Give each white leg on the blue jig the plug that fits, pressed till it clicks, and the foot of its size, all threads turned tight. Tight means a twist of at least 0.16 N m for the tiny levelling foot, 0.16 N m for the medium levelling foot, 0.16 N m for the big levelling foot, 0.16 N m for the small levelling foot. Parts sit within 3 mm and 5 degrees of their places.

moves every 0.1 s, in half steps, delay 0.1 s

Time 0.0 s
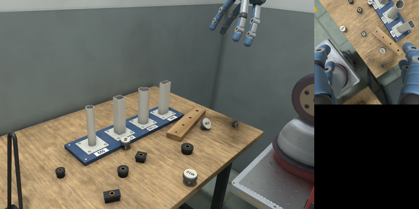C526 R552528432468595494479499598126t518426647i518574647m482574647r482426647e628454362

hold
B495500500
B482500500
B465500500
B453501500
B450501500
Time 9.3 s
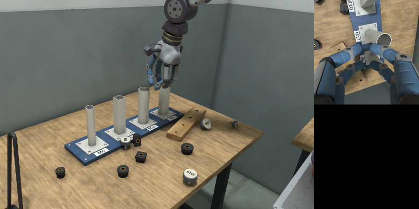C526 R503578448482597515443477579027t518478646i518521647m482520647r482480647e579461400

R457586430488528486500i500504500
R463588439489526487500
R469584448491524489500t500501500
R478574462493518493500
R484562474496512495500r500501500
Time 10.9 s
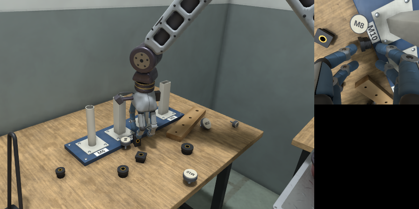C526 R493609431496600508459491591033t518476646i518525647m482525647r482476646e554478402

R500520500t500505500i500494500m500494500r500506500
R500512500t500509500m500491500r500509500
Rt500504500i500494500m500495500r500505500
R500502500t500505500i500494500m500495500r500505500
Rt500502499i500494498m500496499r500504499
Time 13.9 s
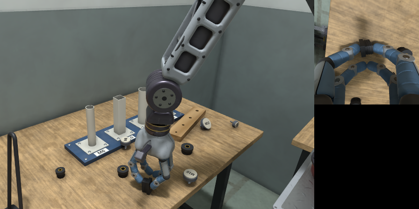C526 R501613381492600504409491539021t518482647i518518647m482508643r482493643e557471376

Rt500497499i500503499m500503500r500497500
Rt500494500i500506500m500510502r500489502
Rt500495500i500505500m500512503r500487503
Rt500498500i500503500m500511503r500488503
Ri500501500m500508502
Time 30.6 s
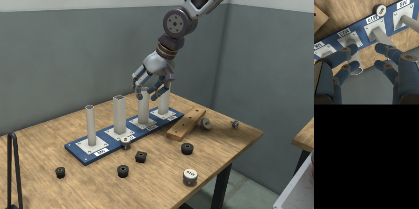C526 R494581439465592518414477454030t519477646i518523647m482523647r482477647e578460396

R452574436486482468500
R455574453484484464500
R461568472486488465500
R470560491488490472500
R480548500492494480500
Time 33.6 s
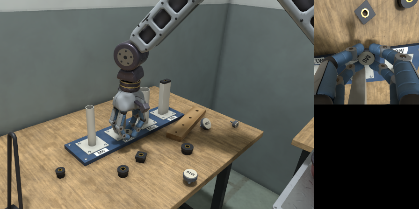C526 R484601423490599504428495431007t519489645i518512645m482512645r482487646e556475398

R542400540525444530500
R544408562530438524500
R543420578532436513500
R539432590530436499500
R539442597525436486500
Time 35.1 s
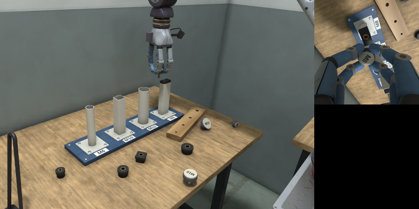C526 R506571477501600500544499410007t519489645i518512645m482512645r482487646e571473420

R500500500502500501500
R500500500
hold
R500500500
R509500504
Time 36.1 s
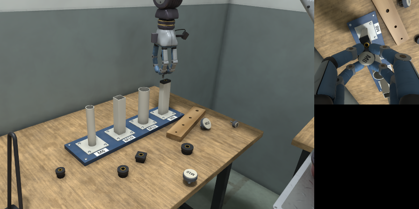C526 R510572479500600500544500410007t519489645i518512645m482512645r482487646e573472420

R509506504
R505506504
R503508502
R502510501
R500510500
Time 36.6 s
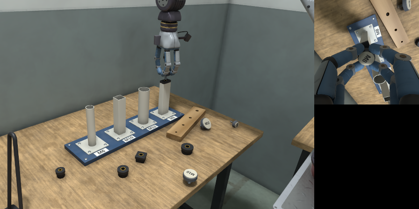C526 R512574480500600500544500410007t519489645i518512645m482512645r482487646e574472421

R500512500
hold
hold
hold
R500506500
R500512500499508502500
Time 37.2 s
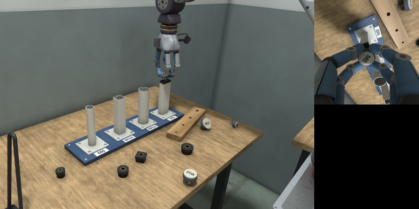C526 R512576480500600500544500410007t519489645i518512645m482512645r482487646e574473422

R500512500500548500500
R500504500500590500500
R500504500501614498500
R500504500501620498500
R500504500501622498500
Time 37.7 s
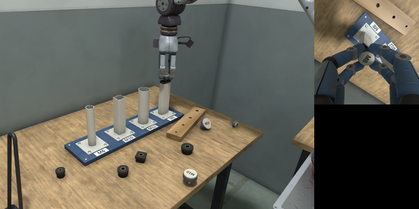C526 R512577480500600500484500401006t519490645i518512645m482512645r482488646e573473422

R500504500500622500500
R500502500500622500500
R500502500500622500500
R500504500501622498500
R500504500501620498500
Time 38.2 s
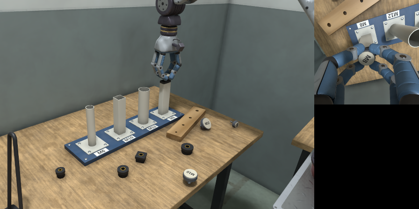C526 R512577480500600500410500457006t519490645i518512645m482512645r482488646e573473422

R500502500501620498500
R500502500500622500500
R500504500500622500500
R500504500501620498500
R500502500501620498500
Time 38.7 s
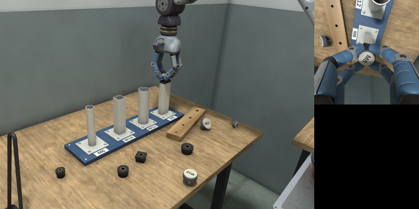C526 R512577480500600500419500559006t519490645i518512645m482512645r482488646e573473422

R500502500501620498500
R500504500502620501500
R500504500503620500500
R500502500501620498500
R499502502501620498500
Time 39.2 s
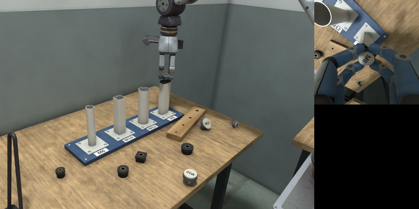C526 R512577480500600500512500599006t519490645i518512645m482512645r482488646e573473422

R499504502500622500500
R499502502500622500500
R500502500501620498500
R500504500501620498500r500519492
R500504500501620498500t499506497i500488495m500488495r500513495
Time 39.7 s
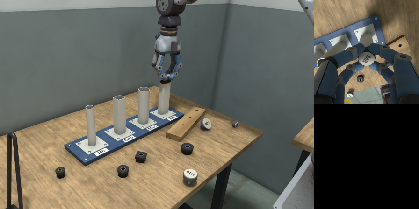C526 R512577480500600500596500527006t519490645i518512645m482512645r482488646e573473422

R499502502501616498500t499498500i500499499m500498499r500502499
R499502502501590498500t499492501i500506501m500506501r500495501
R500504500500552500500t499492501i500507501m500506501r500494501
R500504500500480500500t499492501i500507501m500506501r500493501
R500500500500416500500t500496501i500505501r500494501
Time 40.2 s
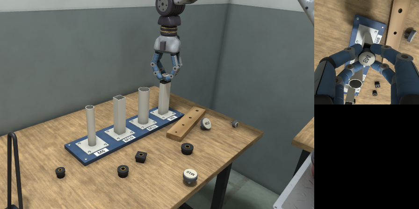C526 R512578480500600500590500456019t518482646i518517646m482517646r482483646e573473422

R500498500499382502500t500499500i500501500m500501500r500498500
R500498500499374502500t500501500
R500500500499374502500i500499500m500499500r500502500
R500500500500374500500
R500500500500374500500r500501500
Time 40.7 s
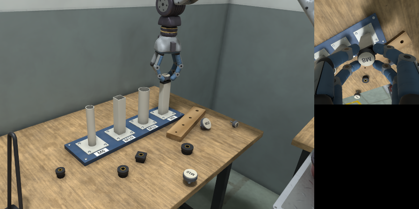C526 R512578480500600500589500545023t518481646i518519646m482519646r482480647e573473422

R500498500499374502500
R500498500499374502500
R500500500500374500500
R498500499500374500500
R500500500497374500500
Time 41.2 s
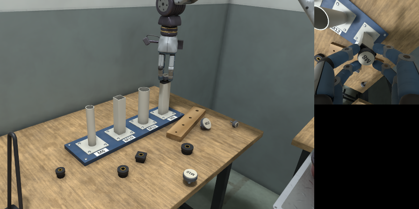C526 R512578480500600501487499599022t518481646i518519646m482519647r482481647e573473422

R500498500497376500500
R500500500499376502500
R500500500499374502500
R500500500500374500500
R499500502500374500500
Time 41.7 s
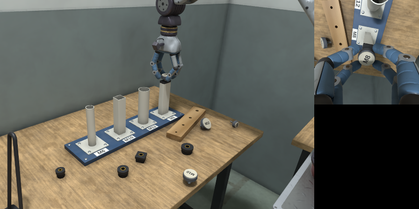C526 R512577480500600500409500543022t518481646i518519646m482519647r482481647e573473422

R500498500499374502500
R500500500499374502500
R500500500500374500500
R500500500500374500500
R500500500499374502500
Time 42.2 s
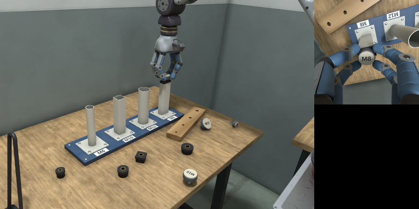C526 R512577480500600500422500437022t518481646i518519646m482519647r482481647e573473422

R500498500499376502500
R500500500500382500500t500501500i500499500m500498500r500502500
R500500500500414500500t500504500i500495500m500495500r500505500
R500500500500452500500
R500500500500480500500t500504500i500495500m500495500r500505500
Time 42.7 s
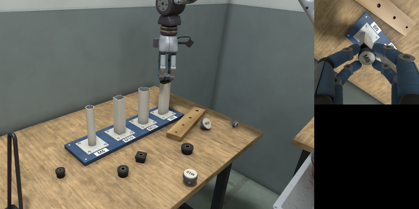C526 R512577480500600500515500401018t518483646i518517647m482517647r482484647e573473422

Rt500504500i500498500m500499500r500506500
Rt500502500i500496499m500497499r500504499
Rt500506497i500489495m500489495r500511495
R500500500500508500500t500511495i500481492m500481492r500517492
R500500500500550500500t500513494i500480491m500480491r500519490
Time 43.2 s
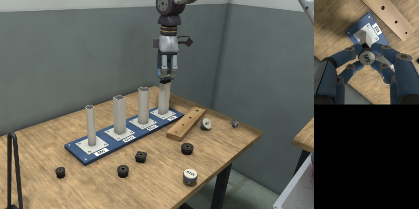C526 R512577480500600500521500402013t518486647i518515647m482515647r482487647e573473422

R500498500500594500500
R500498500501618498500t500511495m500483492
R500498500501624498500
R500498500501626498500
R500498500500624500500r500518492
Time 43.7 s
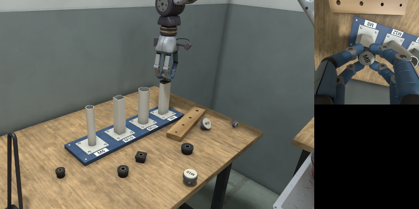C526 R512577480500600500447500415009t519488645i518512646m482512645r482488646e573473422

R500498500500624500500
R500498500501624498500
R500498500501624498500
R500498500501624498500
R500498500502626501500
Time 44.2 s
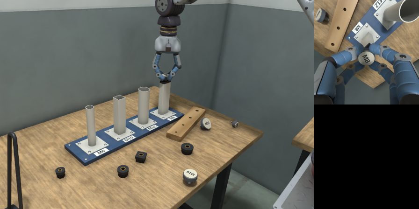C526 R512577480500600500402500520008t519488645i518512646m482512645r482488646e573473422

R500498500503626500500
R500498500501624498500
R500498500500624500500
R500498500500624500500
R500498500501624498500
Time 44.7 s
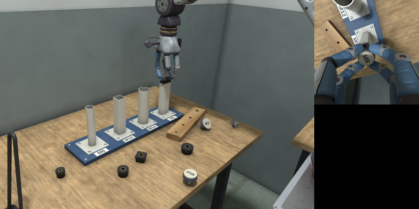C526 R512578480500600500464500593008t519488645i518512645m482512645r482488646e573473422

R498498499501624498500
R498498499503624500500m501484493r501518491
R500498500501624498500
R500498500500624500500
R500498500500626500500
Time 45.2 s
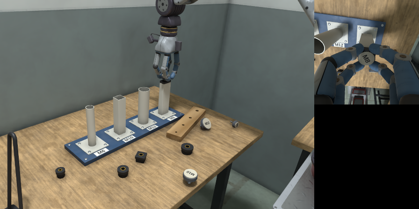C526 R512578480500600500574500567008t519488645i518512645m482512645r482488646e573473422

R500498500501626498500t499507497i501487495m501488495r501514494
R499498502501624498500t500502499i500496498m500496498r500505498
R499498502501618498500t500499500i500501500m500501500r500499500
R500498500501592498500
R500500500500554500500t500499500r500499500
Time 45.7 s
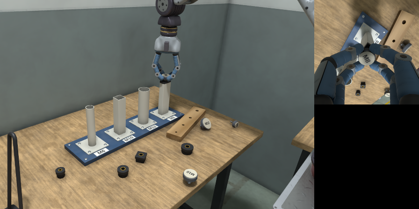C526 R512577480500600500597500475010t519487645i518514646m482513646r482487646e573473422

R500500500500482500500t500499500i500500499m500500499r500499500
R500500500500416500500t500497500i500502500m500502500r500497500
R500500500500382500500
R500498500499374502500t500497500i500502500m500503500
R500500500499374502500t499500500
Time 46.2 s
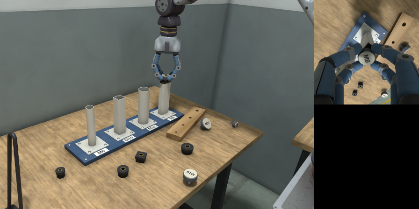C526 R512577480500600500599500512017t520484645i518516646m482516646r482484646e573473422

R500500500499374502500t500501500i500500499
R500500500500374500500i500499500
R500500500500374500500m500499500
R500500500497374500500
R500500500497374500500
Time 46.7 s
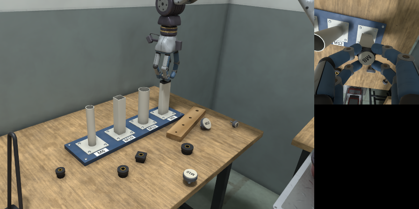C526 R512577480500600500532500595016t519484645i518516646m482517646r482483646e573473422

R500500500499374502500
R500500500499374502500r500501500
R500500500500376500500
R500500500500376500500
R500500500499374502500
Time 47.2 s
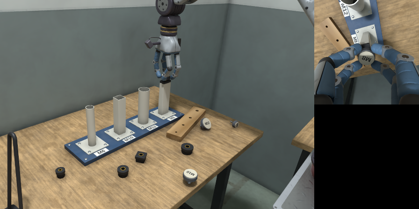C526 R512577480500600500429500571016t519484645i518516646m482516646r482484647e573473422

R500500500499374502500
R500500500499374502500
R500500500500374500500
R500500500500374500500
R500500500500374500500
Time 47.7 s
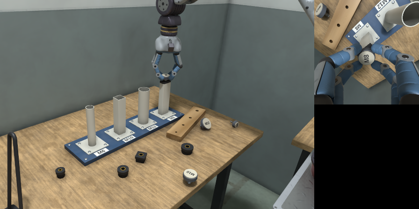C526 R512577480500600500406500467016t519484645i518516646m482516646r482484647e573473422

R500500500500374500500
R500500500498374499500
R500500500497374500500
R500500500499382502500t499499501m500500501r500502500
R500500500499414502500t499502501i500496500m500497501r500505500
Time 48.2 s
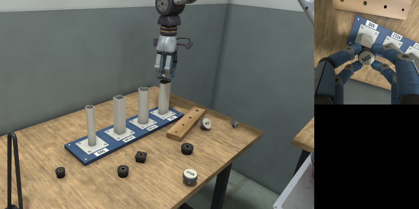C526 R512577480500600500488500401016t519484645i518516646m482516646r482484647e573473422

R500500500500452500500t499503501i500501501
R500500500500482500500t500501500m500496500r500500499
R500500500t500501499i500496498m500496498r500505498
R500502500500500500500t500506497i500488495m500489495r500512495
Rt500509496i500485494m500487494r500516494
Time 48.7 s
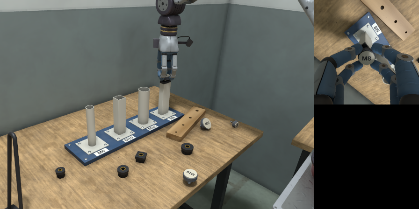C526 R512577480500600500519500402014t519486646i518516646m482514646r482486646e573473422

R500500500500508500500i500487495
R500498500500548500500i500488496r500513495
R500498500501594498500
R500498500501618498500i500487495m500488495r500513494
R500498500501622498500t499508497m500487495r500514494
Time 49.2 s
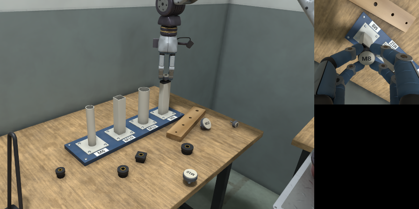C526 R512577480500600500476500403010t519487645i518513646m482512645r482488646e573473422

R500498500500624500500t499510496i500485493m500485493r500516492
R500500500501624498500t499511495i500483492m500483492r500518491
R500498500501624498500
R500498500501624498500r500518492
R500498500502626501500m500484493
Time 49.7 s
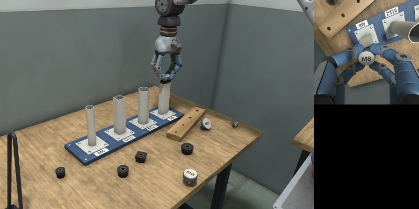C526 R512578480500600500406500466009t519488645i518513645m482512645r482489646e573474422

R500498500503624500500
R500498500501624498500
R500498500500624500500
R500498500500624500500
R500498500501624498500
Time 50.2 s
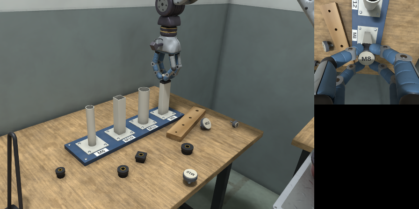C526 R512578480500600500428500569009t519488645i518513645m482511645r482488646e573473422

R498498499501624498500
R498498499503624500500
R498498499503624500500
R500498500501624498500
R500498500500624500500
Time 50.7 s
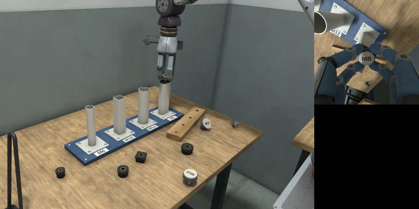C526 R512578480500600500539500592009t519488645i518513645m482512645r482489646e573473422

R499498502500624500500
R499498502501624498500
R499498502501624498500t499510496
R500498500501624498500t499506497i500489495m500489495r500512494
R500498500501620498500t499499500i500498499m500499499r500501498
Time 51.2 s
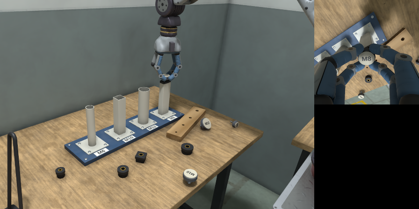C526 R512578480500600500600500507009t519488645i518513645m482512645r482489646e573473422

R500498500501594498500t499494501i500505501m500506501r500494500
R499498502500554500500t499494501i500506501m500507501r500493501
R500498500500480500500t500494501i500506501m500507501r500493501
R500500500500416500500t500497501i500505501m500505501
R500502500499382502500t500499501i500501501m500502501r500498501
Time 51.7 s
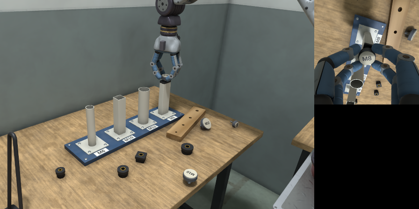C526 R512577480500600500595500470022t518481646i518519646m482519646r482481646e573473422

R500502500499374502500t500501500m500499500r500501500
R500500500499374502500i500499500m500499500r500501500
R501500498500374500500
R500500500500374500500
R500500500499374502500
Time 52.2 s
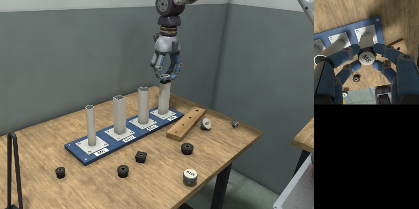C526 R512578480500600500570500572022t518481646i518519647m482519647r482481647e573473422

R500500500499374502500
R500500500499374502500
R500500500500374500500
R500500500500376500500
R500500500498376499500
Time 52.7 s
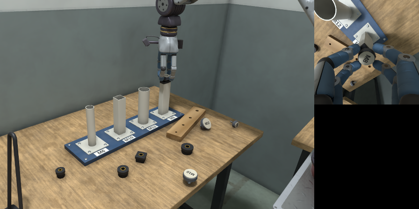C526 R512578480500600500466500594022t518481646i518519647m482519647r482481647e573473422

R500500500497374500500
R500500500499374502500
R500500500499374502500
R500500500500374500500
R500502500500374500500
